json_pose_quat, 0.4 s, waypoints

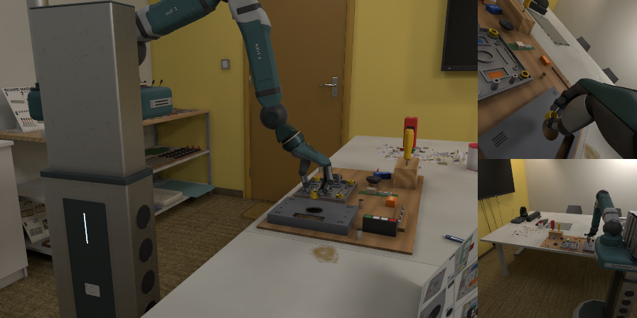R 159 -520 82, 0 0 -100, 16 -99 0, 14, tips 15 31 124, 21 60 126, 4 59 125. Base. Camera -902 -705 416, 91 35 -22, 36 -93 -1
{"arm": {"position": [0.159, -0.520, 0.082], "rotation": [0.002, 0.997, 0.081, -0.001], "gripper": 0.014, "thumb": [0.015, 0.031, 0.124], "index": [0.021, 0.060, 0.126], "middle": [0.004, 0.059, 0.125]}, "base": [0.000, 0.000, 0.000]}

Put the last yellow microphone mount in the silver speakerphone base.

{"arm": {"position": [0.241, -0.470, 0.081], "rotation": [0.001, 0.986, 0.166, -0.001], "gripper": 0.000, "thumb": [0.014, 0.040, 0.122], "index": [0.020, 0.054, 0.124], "middle": [0.004, 0.055, 0.124]}}
